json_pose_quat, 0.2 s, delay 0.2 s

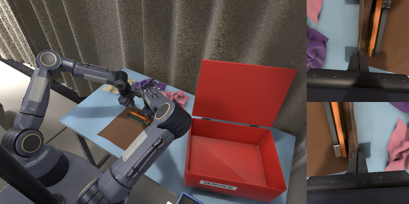R 566 -72 49, 22 7 -97, 98 0 22, 2. L 564 63 49, 22 -8 -97, -98 0 -22, 2. Base. Camera -18 -448 868, 59 37 -72, 54 -84 0
{"right": {"position": [0.566, -0.072, 0.049], "rotation": [0.054, 0.701, 0.703, 0.104], "gripper": 0.002}, "left": {"position": [0.564, 0.063, 0.049], "rotation": [0.052, -0.700, 0.705, -0.105], "gripper": 0.002}, "base": [0.000, 0.000, 0.000]}

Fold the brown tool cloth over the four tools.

{"right": {"position": [0.550, -0.073, 0.054], "rotation": [0.104, 0.692, 0.699, 0.148], "gripper": 0.001}, "left": {"position": [0.548, 0.064, 0.054], "rotation": [0.102, -0.693, 0.697, -0.151], "gripper": 0.000}}
